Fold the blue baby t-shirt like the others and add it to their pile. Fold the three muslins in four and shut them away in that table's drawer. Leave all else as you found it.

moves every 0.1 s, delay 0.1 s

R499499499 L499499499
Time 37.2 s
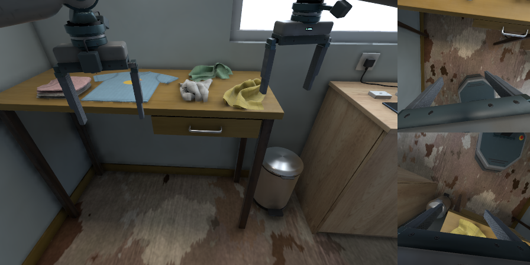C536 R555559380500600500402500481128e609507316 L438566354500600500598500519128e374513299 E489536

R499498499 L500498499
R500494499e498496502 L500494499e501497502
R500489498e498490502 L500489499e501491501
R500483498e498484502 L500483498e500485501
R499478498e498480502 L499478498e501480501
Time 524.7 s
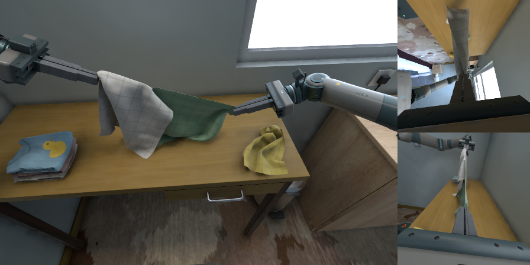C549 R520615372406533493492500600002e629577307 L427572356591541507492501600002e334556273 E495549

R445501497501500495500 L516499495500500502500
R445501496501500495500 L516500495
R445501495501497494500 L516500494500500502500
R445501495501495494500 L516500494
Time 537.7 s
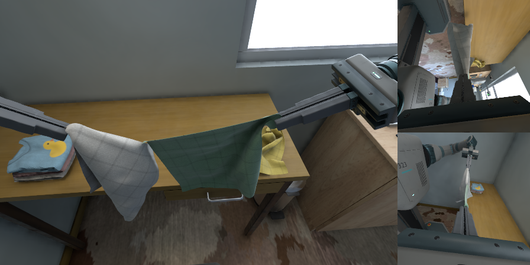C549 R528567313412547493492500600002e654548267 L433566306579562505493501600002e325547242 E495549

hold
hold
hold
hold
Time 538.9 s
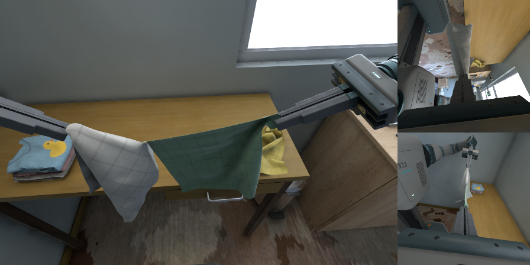C549 R528567313412547493492500600002e654548267 L433566306579562505493501600002e325547242 E495549

hold
hold
hold
hold
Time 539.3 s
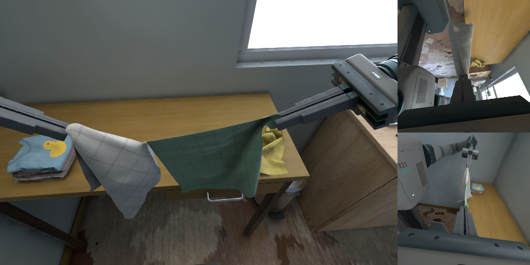C549 R528567313412547493492500600002e654548267 L433566306579562505493501600002e325547242 E495549

hold
hold
hold
hold
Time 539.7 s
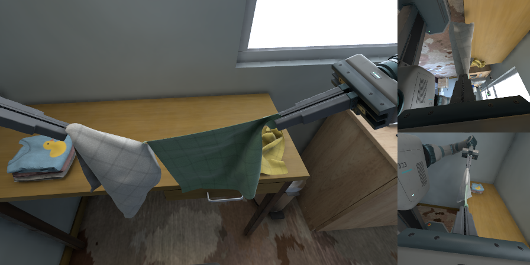C549 R528567313412547493492500600002e654548267 L433566306579562505493501600002e325547242 E495549

hold
hold
hold
hold
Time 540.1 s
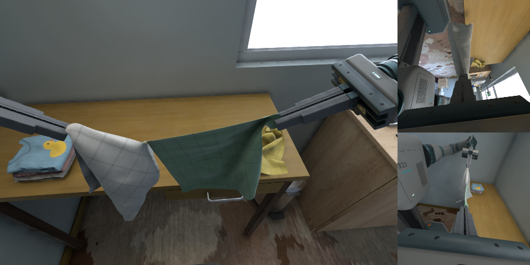C549 R528567313412547493492500600002e654548267 L433566306579562505493501600002e325547242 E495549

hold
hold
hold
hold
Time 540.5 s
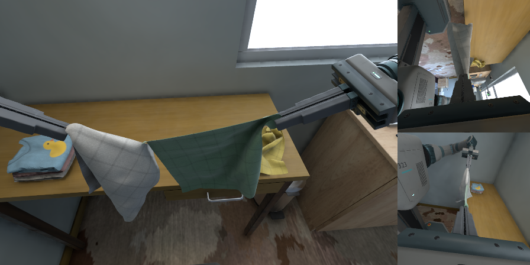C549 R528567313412547493492500600002e654548267 L433566306579562505493501600002e325547242 E495549

hold
hold
hold
hold
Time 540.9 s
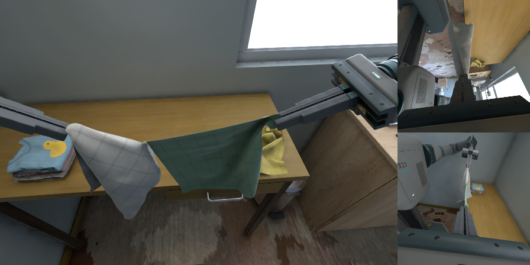C549 R528567313412547493492500600002e654548267 L433566306579562505493501600002e325547242 E495549

hold
hold
hold
hold
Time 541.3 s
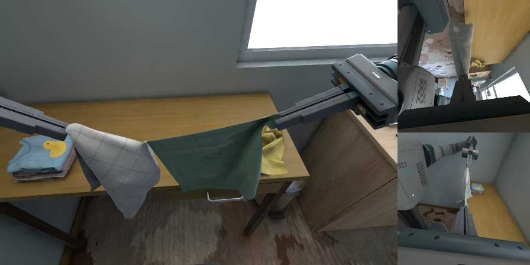C549 R528567313412547493492500600002e654548267 L433566306579562505493501600002e325547242 E495549

hold
hold
hold
hold
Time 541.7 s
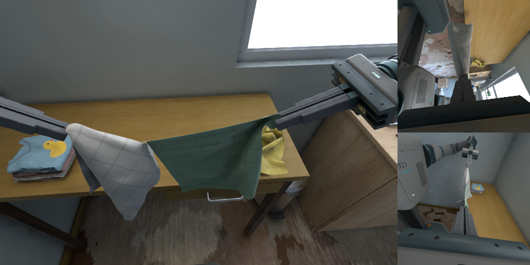C549 R528567313412547493492500600002e654548267 L433566306579562505493501600002e325547242 E495549

hold
hold
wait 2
R500505499 L500504499
R500510499 L499510499
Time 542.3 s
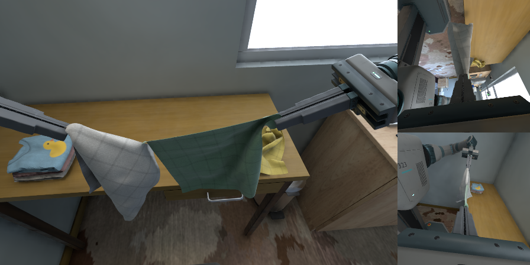C549 R528567313412547493492500600002e654548267 L433566306579562505493501600002e325547242 E495549

R500517499 L499517499
R500521499 L499522499
R500527499500501500500 L499526499
R501531499 L498530499
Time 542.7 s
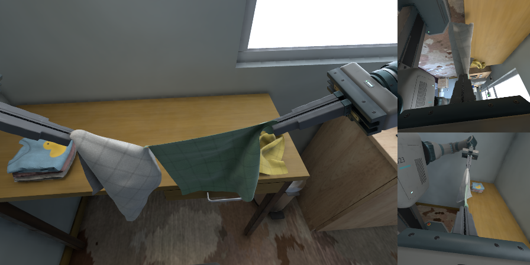C549 R528572313412546493492500600002e654549266 L433571306579561505493501600002e325549241 E495549

R501535500 L498535499
R500539500 L498539499
R500542500 L497542499
R500543500500500499500 L497543500
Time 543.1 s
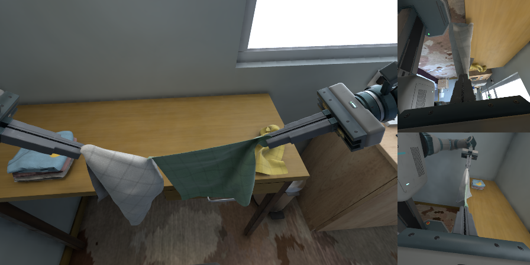C549 R528584313412546494493500600002e655552266 L432583306579561505493501600002e324551238 E495549

R500544501500500497500 L497544501
R500546503500500496500 L498546502
R499547505501500495500 L498547504
R499547507501500494500e493508520 L497547507
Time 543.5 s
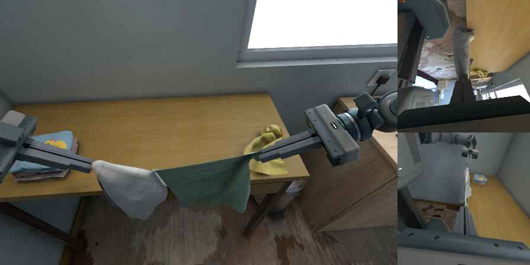C549 R528599314413548493492500600002e654555268 L431598307579561505493501600002e324554238 E495549

R498543509501500494500e492507522 L497543509
R498538511501501494500e492505523 L497539511e502507514
R498531516501501494500 L497532515500499502500
R498525521500501493500 L497525521500499503500
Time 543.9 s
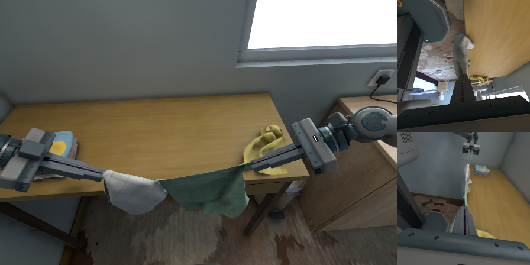C549 R527615317416553493492500600002e652558275 L430614310579561505493501600002e325557241 E495549

R497519530500500493500 L496519530500500504500
R496516538501500494500 L496516538500500504500
R496513544501500494500 L495513544500500504500
R496512546501500494500 L496512546500500504500
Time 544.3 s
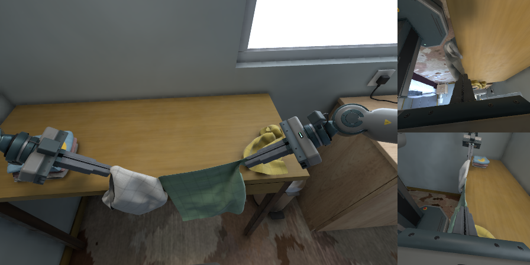C549 R526623327420559493492500600002e647559285 L429622319577564505493501600002e327560251 E495549

R496510545500500495500 L496511545499500503500e513505542
R496510544499500496500 L497510543498500503500
R497509543497499497500e477502534 L497509542497501502500
R497509542496499498500 L497509542497501502500
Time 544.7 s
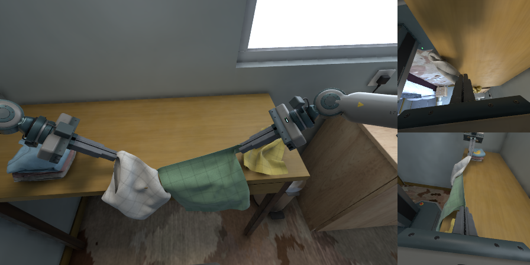C549 R525627342423564493491501600002e641560296 L428626335575567503493503600002e331562264 E495549

R497508542496499498500 L497509542497501502500
R497508542497499498500 L497509542497502502500
R497509542497498498500 L497508542496502502500
R497509542497498498500 L497508542496502501500
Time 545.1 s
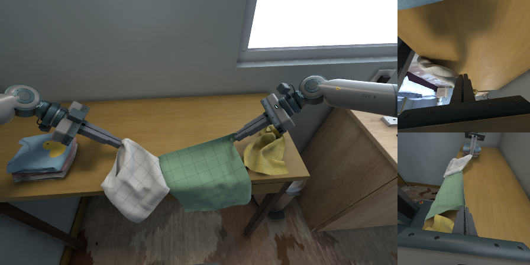C549 R524630357425565488490507599002e632562307 L427629349573568499495507600002e337564277 E495549

R496510541497499498500 L497509541496501502500e528506542
R496510540497499497500 L498510540497501502500e529505540
R497509537497499498500 L498509537497501502500
R497509534498499498500 L498508534498501502500
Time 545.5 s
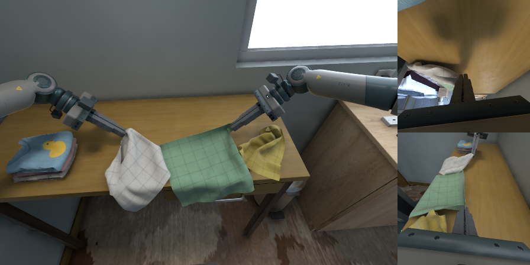C549 R522634371427566483487511599002e622565317 L426633364572569493497512599002e346567291 E495549

R498508529498499498500 L498507530498501502500
R498507525 L498507525
R498505520499500498500 L498506521499500501500
R498504516499500499500 L499504516499500501500
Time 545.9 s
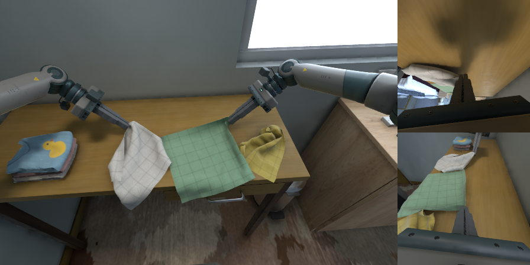C549 R522637382429567480486514598002e612568324 L425636375571570490499515599002e355569301 E495549

R499502510 L500502510
hold
hold
hold
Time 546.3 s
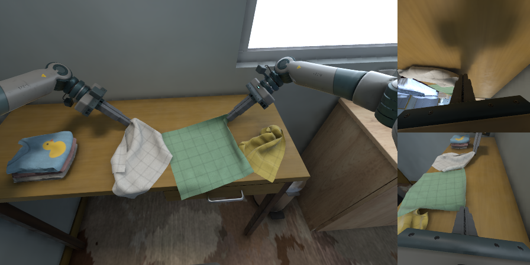C549 R521638387429568479486515598002e607569327 L425638379570570489499516599002e359570305 E495549

hold
hold
hold
hold
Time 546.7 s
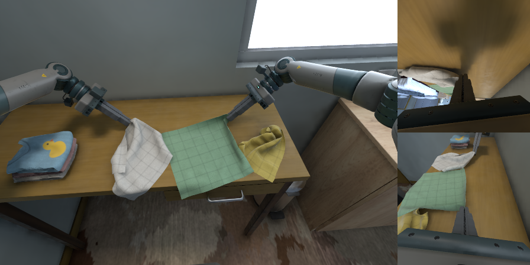C549 R521638387429568479486515598002e607569327 L424637380570570490499516599002e359570305 E495549

hold
R498495500 L496496501
R495491502501500501500 L492493504
R492485505502501502500e495494504 L487488508501499499500
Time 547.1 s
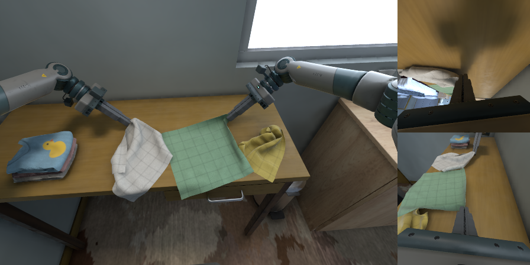C549 R521638387429568479486515598002e607569327 L424637380570570489499516599002e359570305 E495549

R490481507502501503500 L485484510502499499500
R489478509503502504500 L484481512503499499500
R488476511503502504500 L484478513504499498500
R488476513503502505500 L485477514504498498500
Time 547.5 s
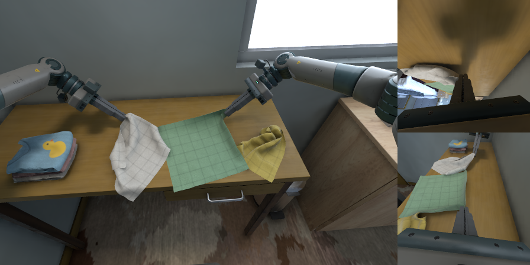C549 R518633390427566482487513598002e606567328 L419633383571570491498514599002e359568306 E495549

R489477514503502505500 L486476514504498497500
R490477514503502505500 L487475514504498497500
R492476513503502504500 L489474513505498497500
R494474510 L493472511
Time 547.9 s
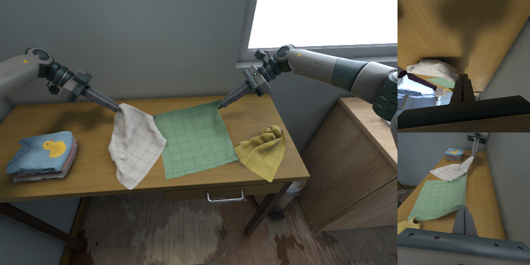C549 R514625395423562486488508599002e605566329 L414625388573568496496510599002e360566306 E495549

R496473509502501501500 L495471508
R497472507 L497470507
R498473506 L498471506
R499477504 L499475504
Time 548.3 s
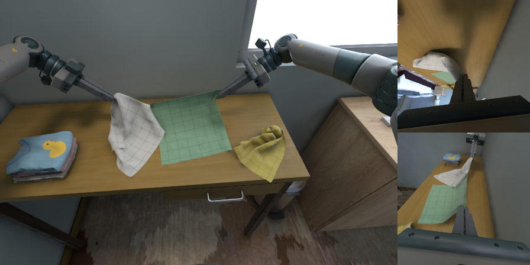C549 R512616398422561488490506599002e604562330 L412616392575567499495507600002e360562307 E495549

R499481502 L500480502e507490506
R500488500 L500487500e506493507
L500493499e505495504
R500497499
